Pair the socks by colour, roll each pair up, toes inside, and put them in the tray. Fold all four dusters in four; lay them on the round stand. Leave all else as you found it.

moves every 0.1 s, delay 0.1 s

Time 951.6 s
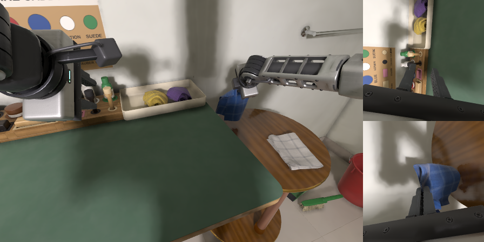C537 R558579411514565575519573434003e584527309 L455541328495564577504577436034e388502265 E490537

hold
hold
R500500500
hold
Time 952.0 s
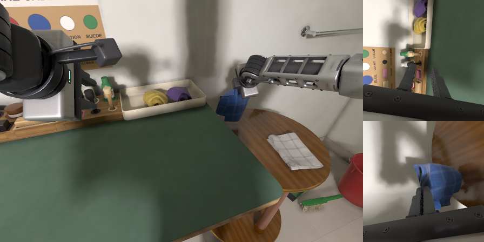C537 R558579411514565575519572434003e584527309 L455541328495564577504577436034e388502265 E490537

hold
hold
hold
hold
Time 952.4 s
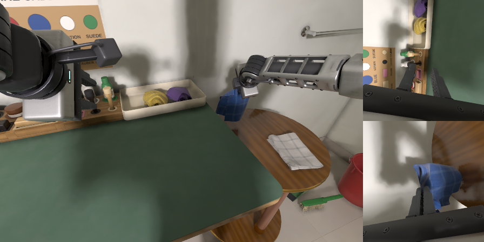C537 R558579411514565575519572434003e584527309 L455541328495564577504577436034e388502265 E490537

hold
hold
hold
hold
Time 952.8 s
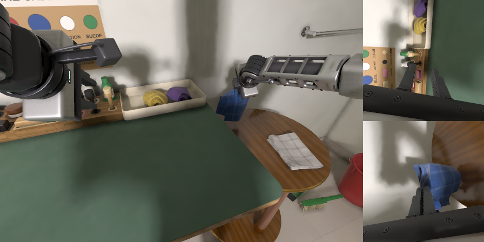C537 R558579411514565575519572434003e584527309 L455541328495564577504577436034e388502265 E490537

hold
hold
hold
hold
